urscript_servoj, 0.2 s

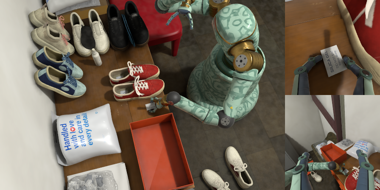R joints 100 26 -22 137 69 -82 136, 382 1 431, 54 83 -14, 82 -56 -10, 83, tips 0 -50 96, 0 49 97. L joints 58 44 -47 105 -140 60 -67, 549 142 10, 58 -25 -77, -40 -92 0, 39, tips 0 26 97, 0 -25 97. Torso joints 9. Camera 655 619 1250, -6 -41 -91, -97 25 -5
servoj([1.7410, 0.4590, -0.3830, 2.3956, 1.2081, -1.4276, 2.3674]) # right
rq_move(0) # right
set_thumb([0.000, -0.050, 0.096]) # right
set_index([0.000, 0.049, 0.097]) # right
servoj([1.0066, 0.7687, -0.8250, 1.8254, -2.4484, 1.0509, -1.1657]) # left
rq_move(135) # left
set_thumb([0.000, 0.026, 0.097]) # left
set_index([0.000, -0.025, 0.097]) # left
set_torso([0.009])

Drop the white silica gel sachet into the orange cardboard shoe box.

servoj([1.7427, 0.4588, -0.3830, 2.3947, 1.2085, -1.4281, 2.3675]) # right
servoj([1.0053, 0.7658, -0.8283, 1.8184, -2.4521, 1.0507, -1.1667]) # left
rq_move(255) # left
set_thumb([0.000, 0.005, 0.091]) # left
set_index([0.000, 0.003, 0.087]) # left
